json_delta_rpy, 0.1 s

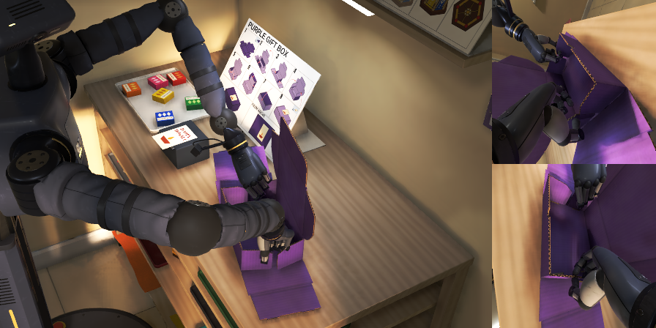R 527 -165 36, -12 -15 -98, 50 84 -19, 0, tips 14 37 105, 20 52 103, 7 45 62, -10 43 56, -22 41 50. L 558 65 46, 43 5 -90, -5 100 2, 16, tips 17 -24 106, 17 -67 107, 6 -44 73, -10 -40 63, -22 -39 58. Base. Camera 264 -1206 1178, 16 77 -62, 98 -20 0

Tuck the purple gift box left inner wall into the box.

{"left": {"position": {"x": 3.0, "y": 5.5, "z": 19.0}, "rotation": {"roll": -0.5, "pitch": -0.1, "yaw": 0.0}, "grip": 0.21, "thumb": {"thumb_x": -0.5, "thumb_y": 2.6, "thumb_z": 0.3}, "index": {"index_x": -1.0, "index_y": -2.3, "index_z": -0.5}, "ring": {"ring_x": 0.1, "ring_y": -0.3, "ring_z": 1.2}}}
